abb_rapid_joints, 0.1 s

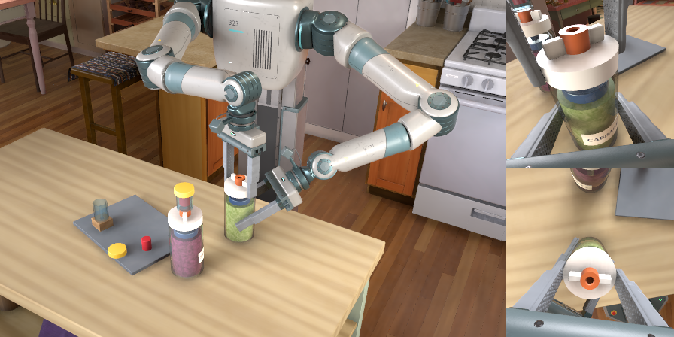R joints 84 -12 -78 61 -101 99 98, 624 185 158, -1 0 -100, -45 -89 0, 78. L joints 63 61 -92 114 41 -11 -152, 630 179 65, 56 -69 -46, -77 -63 0, 79. Torso joints 752. Base. Camera 1688 635 887, -80 -31 -51, -38 92 3
T_ROB_R: MoveAbsJ [84.5,-11.6,-78.0,60.8,-101.1,98.7,97.8], vmax, fine, tool0;
T_ROB_R: g_MoveTo 78.0;
T_ROB_L: MoveAbsJ [63.4,61.3,-92.0,113.6,41.3,-11.0,-152.2], vmax, fine, tool0;
T_ROB_L: g_MoveTo 78.8;
Set_torso [752.3];
Set_base [0.0,0.0,0.0];

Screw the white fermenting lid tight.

T_ROB_R: MoveAbsJ [84.5,-11.8,-78.0,60.4,-101.1,98.8,98.5], vmax, fine, tool0;
T_ROB_R: g_MoveTo 96.0;
T_ROB_L: MoveAbsJ [61.4,61.2,-89.6,114.1,39.6,-13.3,-150.8], vmax, fine, tool0;
T_ROB_L: g_MoveTo 75.8;
Set_base [-0.2,-0.1,0.0];
